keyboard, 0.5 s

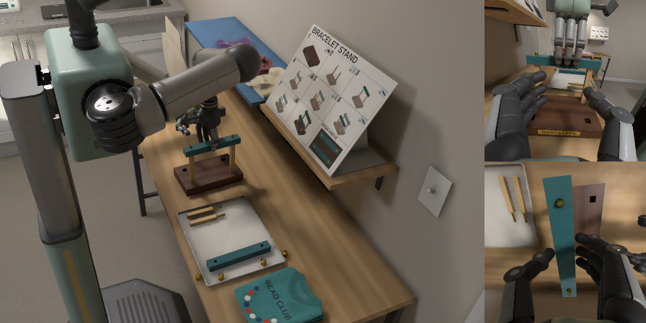R -81 921 1283, 2 100 -2, -44 3 90, 33, tips 0 -26 144, 23 24 147, 0 24 146, -23 24 147. L -138 950 1406, 45 0 -89, -89 0 -45, 59, tips 0 39 145, 23 -38 147, 0 -38 147, -23 -38 147. Base. Camera 1113, 2 61 79, 100 -3 0

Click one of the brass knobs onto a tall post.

R> a1 r5 z13 thumb 0 -1 1 index 0 2 0 middle 0 2 0 ring 0 2 0
